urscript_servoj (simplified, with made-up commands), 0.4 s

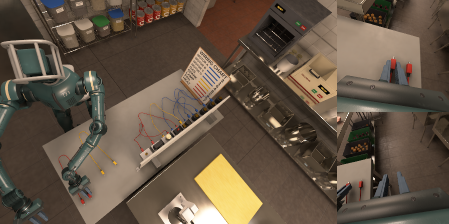R joints 95 21 -103 47 97 -38 4, 769 -157 121, 69 27 -67, 38 -93 1, 24. L joints 88 -1 -106 48 50 -68 88, 709 58 30, 67 29 -68, 40 -92 0, 13. Torso joints 331. Base. Camera 728 346 1267, -34 28 -90, 28 94 19
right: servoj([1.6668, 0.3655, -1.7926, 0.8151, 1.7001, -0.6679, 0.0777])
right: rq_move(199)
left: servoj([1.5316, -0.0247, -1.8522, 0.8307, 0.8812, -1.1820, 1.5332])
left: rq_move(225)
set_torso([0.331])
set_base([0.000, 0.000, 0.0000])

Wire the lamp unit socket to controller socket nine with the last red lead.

right: servoj([1.7176, 0.3425, -1.9225, 1.0031, 1.5563, -0.5970, 0.3966])
left: servoj([1.6381, 0.1826, -1.8367, 1.1787, 0.8870, -1.2901, 1.5971])
left: rq_move(255)
set_torso([0.332])
set_base([0.000, 0.000, 0.0003])
